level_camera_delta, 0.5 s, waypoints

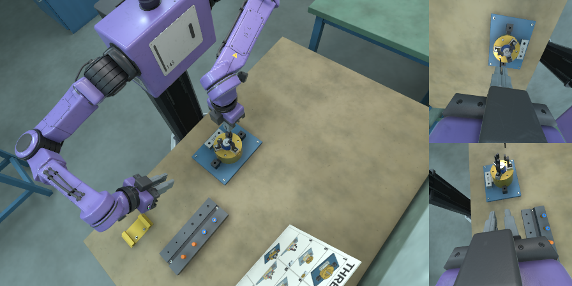R -254 706 212, 47 71 53, 75 0 -67, 20. L -56 669 367, 0 100 0, -71 0 71, 3. Base. Camera 898, -14 90 42, 99 15 0

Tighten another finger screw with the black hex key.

R500500500499500501500 L506506484499363500497 B500500500
